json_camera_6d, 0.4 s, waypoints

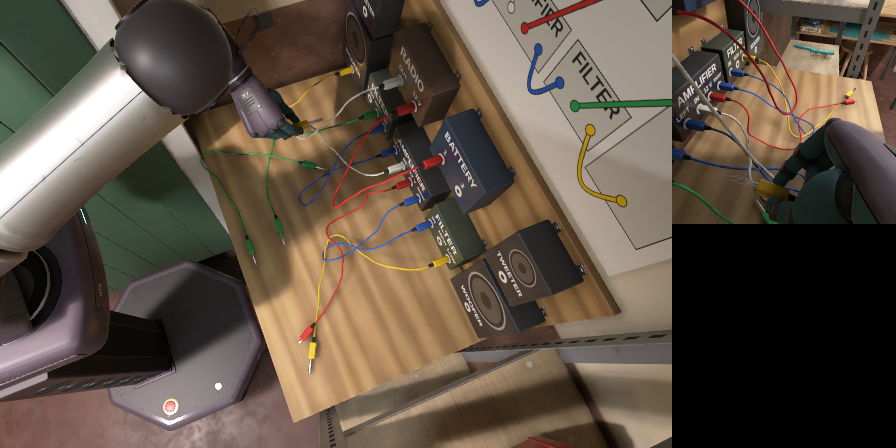R -77 -192 825, 49 11 87, 29 91 -28, 2, tips 15 34 124, 17 57 125, 7 45 63, -10 43 56, -22 42 51. Base. Camera 892, 4 -30 -95
{"arm": {"position": [-0.077, -0.192, 0.825], "rotation": [0.821, -0.393, -0.414, 0.294, 0.913, -0.282], "gripper": 0.002, "thumb": [0.015, 0.034, 0.124], "index": [0.017, 0.057, 0.125], "middle": [0.007, 0.045, 0.063], "ring": [-0.010, 0.043, 0.056], "little": [-0.022, 0.042, 0.051]}, "base": [0.000, 0.000, 0.000]}

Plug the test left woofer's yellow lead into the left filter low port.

{"arm": {"position": [-0.040, -0.235, 0.860], "rotation": [0.734, -0.577, -0.357, 0.527, 0.816, -0.236], "gripper": 0.000, "thumb": [0.016, 0.049, 0.120], "index": [0.018, 0.042, 0.120], "middle": [0.007, 0.044, 0.063], "ring": [-0.010, 0.043, 0.056], "little": [-0.022, 0.042, 0.051]}, "base": [0.000, 0.000, 0.000]}
